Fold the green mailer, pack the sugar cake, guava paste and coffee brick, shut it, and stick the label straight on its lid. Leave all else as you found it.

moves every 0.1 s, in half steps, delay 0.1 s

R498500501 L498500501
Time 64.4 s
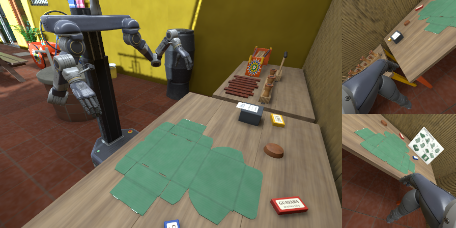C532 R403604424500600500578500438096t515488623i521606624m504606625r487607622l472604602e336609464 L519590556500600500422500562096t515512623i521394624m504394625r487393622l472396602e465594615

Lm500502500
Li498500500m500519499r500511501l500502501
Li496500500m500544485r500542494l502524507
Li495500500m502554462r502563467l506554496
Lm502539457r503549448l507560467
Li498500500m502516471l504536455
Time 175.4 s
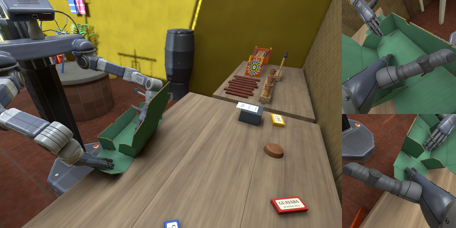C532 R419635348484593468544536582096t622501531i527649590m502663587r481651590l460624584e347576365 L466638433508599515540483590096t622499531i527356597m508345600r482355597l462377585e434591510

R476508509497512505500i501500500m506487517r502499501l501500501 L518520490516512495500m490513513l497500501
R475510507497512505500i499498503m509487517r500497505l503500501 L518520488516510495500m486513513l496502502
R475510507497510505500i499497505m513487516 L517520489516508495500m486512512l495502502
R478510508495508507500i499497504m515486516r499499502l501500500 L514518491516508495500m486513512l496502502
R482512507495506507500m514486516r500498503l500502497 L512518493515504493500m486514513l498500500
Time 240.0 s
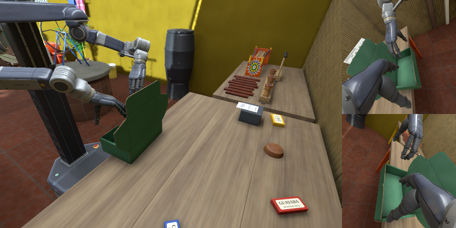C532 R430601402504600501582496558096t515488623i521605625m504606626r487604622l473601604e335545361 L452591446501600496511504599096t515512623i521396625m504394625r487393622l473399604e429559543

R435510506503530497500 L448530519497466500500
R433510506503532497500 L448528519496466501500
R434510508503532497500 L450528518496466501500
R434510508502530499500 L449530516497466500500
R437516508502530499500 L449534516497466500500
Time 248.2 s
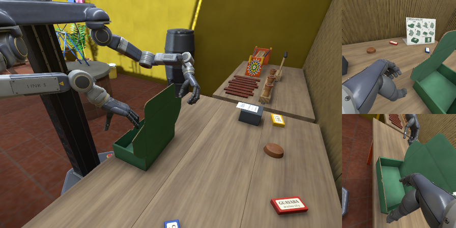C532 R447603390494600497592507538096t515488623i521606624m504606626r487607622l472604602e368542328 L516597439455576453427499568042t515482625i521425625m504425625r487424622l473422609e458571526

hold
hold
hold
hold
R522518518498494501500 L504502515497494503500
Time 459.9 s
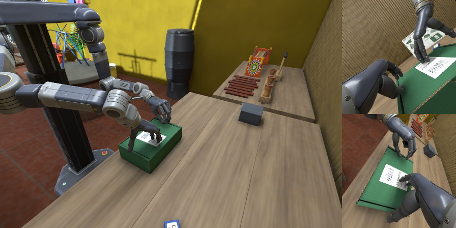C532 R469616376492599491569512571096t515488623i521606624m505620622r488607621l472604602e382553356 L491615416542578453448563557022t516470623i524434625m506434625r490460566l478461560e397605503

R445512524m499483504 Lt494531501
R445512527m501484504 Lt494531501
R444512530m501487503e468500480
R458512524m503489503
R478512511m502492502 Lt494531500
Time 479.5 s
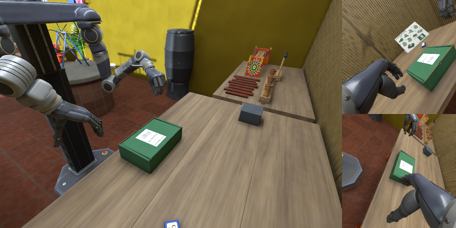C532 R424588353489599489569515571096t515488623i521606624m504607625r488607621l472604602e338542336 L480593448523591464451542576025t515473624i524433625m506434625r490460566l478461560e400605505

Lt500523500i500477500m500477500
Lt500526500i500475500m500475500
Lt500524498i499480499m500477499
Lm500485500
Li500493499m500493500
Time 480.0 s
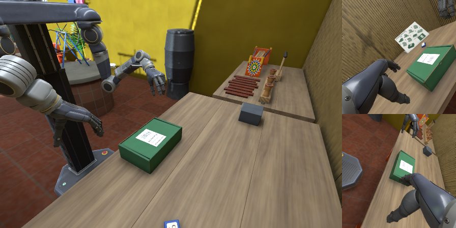C532 R424588353489599489569515571096t515488623i521606624m504607625r488607621l472604602e338542336 L480593448523591464451542576090t515506625i524401626m506401626r490460566l478461560e400605505

hold
hold
hold
hold
hold
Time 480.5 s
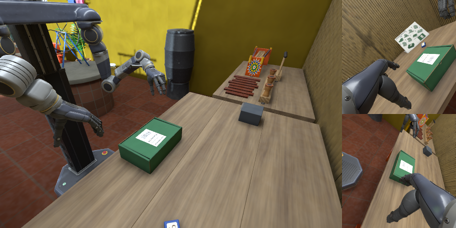C532 R424588353489599489569515571096t515488623i521606624m504607625r488607621l472604602e338542336 L480593448523591464451542576096t515512623i524395625m507394626r490460566l478461560e400605505

hold
hold
hold
hold
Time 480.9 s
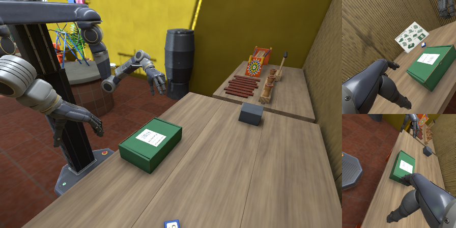C532 R424588353489599489569515571096t515488623i521606624m504607625r488607621l472604602e338542336 L480593448523591464451542576096t515512623i524395625m507394626r490460566l478461560e400605505

hold
hold
hold
hold
hold
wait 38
done
